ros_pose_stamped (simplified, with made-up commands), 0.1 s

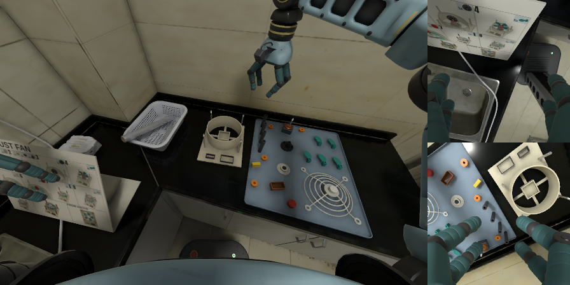R 554 -157 347, 0 0 -100, 70 72 0, 40, tips 19 -28 131, 19 28 131, -19 28 131, -19 -28 131. L 231 393 329, 0 0 -100, 0 -100 0, 112, tips 19 66 131, 19 -66 131, -19 -66 131, -19 66 131. Base. Head 0 52. Camera 129 2 599, 62 0 -78, 1 -100 0
right_pose: {position: {x: 0.5545, y: -0.1568, z: 0.3466}, orientation: {x: -0.375, y: -0.927, z: 0.000, w: 0.001}}
right_gripper: {position: 0.0403}
right_thumb: {thumb_x: 0.0186, thumb_y: -0.0281, thumb_z: 0.1311}
right_index: {index_x: 0.0186, index_y: 0.0284, index_z: 0.1312}
right_middle: {middle_x: -0.0186, middle_y: 0.0284, middle_z: 0.1312}
right_ring: {ring_x: -0.0186, ring_y: -0.0283, ring_z: 0.1312}
left_pose: {position: {x: 0.2313, y: 0.3930, z: 0.3293}, orientation: {x: 1.000, y: 0.000, z: -0.001, w: 0.001}}
left_gripper: {position: 0.1117}
left_thumb: {thumb_x: 0.0186, thumb_y: 0.0661, thumb_z: 0.1310}
left_index: {index_x: 0.0186, index_y: -0.0661, index_z: 0.1310}
left_middle: {middle_x: -0.0186, middle_y: -0.0661, middle_z: 0.1310}
left_ring: {ring_x: -0.0186, ring_y: 0.0661, ring_z: 0.1310}
base: {forward: 0.0000, left: 0.0000, turn_left: 0.000}
head: {pan: 0.009, tilt: 0.899}

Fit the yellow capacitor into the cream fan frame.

right_pose: {position: {x: 0.5516, y: -0.1579, z: 0.3462}, orientation: {x: -0.399, y: -0.917, z: 0.000, w: 0.002}}
right_gripper: {position: 0.0401}
right_thumb: {thumb_x: 0.0186, thumb_y: -0.0283, thumb_z: 0.1311}
right_index: {index_x: 0.0186, index_y: 0.0281, index_z: 0.1313}
right_middle: {middle_x: -0.0186, middle_y: 0.0281, middle_z: 0.1313}
right_ring: {ring_x: -0.0186, ring_y: -0.0281, ring_z: 0.1313}
left_pose: {position: {x: 0.2311, y: 0.3928, z: 0.3294}, orientation: {x: 1.000, y: 0.000, z: -0.001, w: 0.000}}
